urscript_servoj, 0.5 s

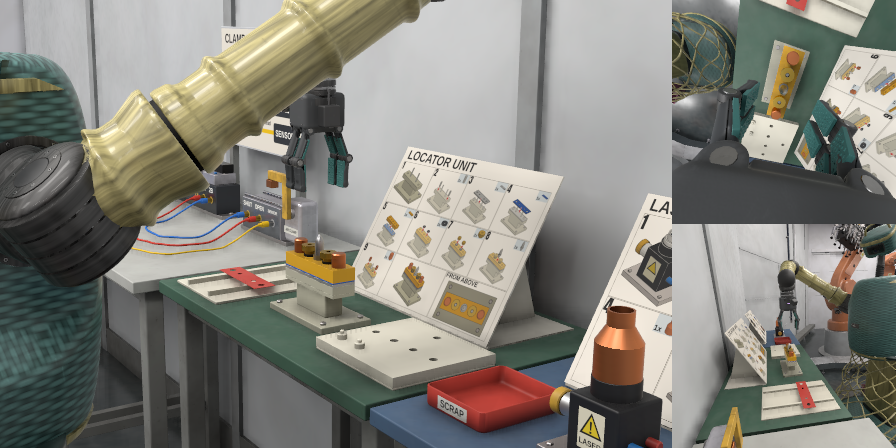R joints 128 22 64 105 122 73 -10, 658 38 243, 0 0 -100, 98 -18 0, 70. Torso joints 576. Camera -412 -1201 520, 65 73 -21, 74 -67 0
servoj([2.2292, 0.3908, 1.1148, 1.8404, 2.1287, 1.2816, -0.1697])
rq_move(96)
set_torso([0.576])

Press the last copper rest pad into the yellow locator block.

servoj([2.2358, 0.4004, 1.1151, 1.8444, 2.1341, 1.2937, -0.1746])
